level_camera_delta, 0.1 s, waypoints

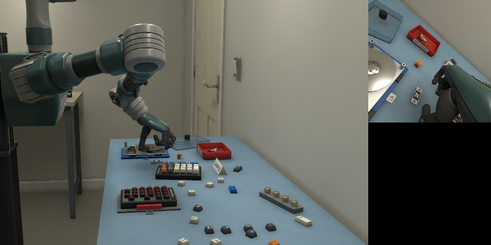R -85 351 1264, 0 100 0, 98 0 18, 30, tips 16 16 107, 16 79 108, 6 43 74, -10 40 66, -21 39 59. Base. Camera 1246, 0 20 98, 100 -1 0

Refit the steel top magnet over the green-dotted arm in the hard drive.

R502518500500499500501t500499500i500501500m500500500r500500500l501500500 B500499500
